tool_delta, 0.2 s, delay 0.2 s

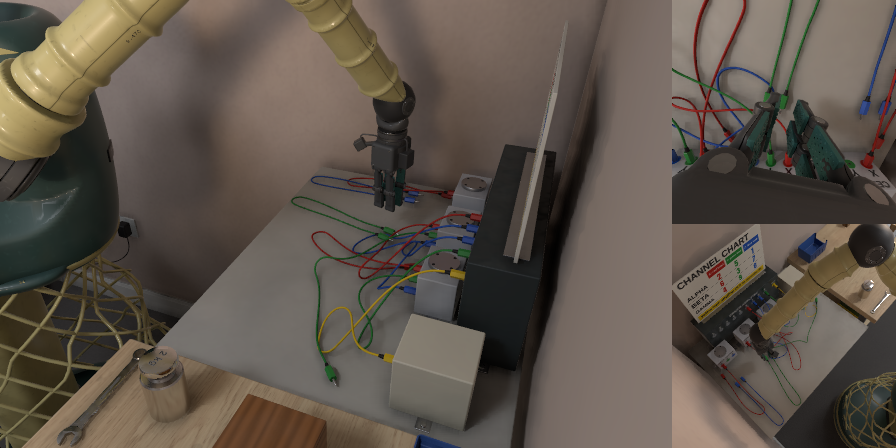R 120 616 1037, 1 100 0, 60 0 80, 20. Base. Camera 709, 0 55 83, 100 0 0

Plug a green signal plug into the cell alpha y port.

R545499555500500500500 B500500500
